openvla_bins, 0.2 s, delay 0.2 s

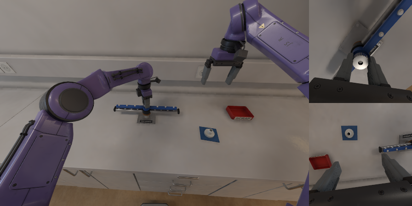R 258 -93 458, 0 74 67, -100 -1 1, 94. L -52 4 667, 1 74 67, 41 61 -68, 35. Base. Camera 573, 0 -74 -67

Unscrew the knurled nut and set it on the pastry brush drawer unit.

128 128 128 128 128 128 255 128 128 128 128 194 188 122 128 128 128
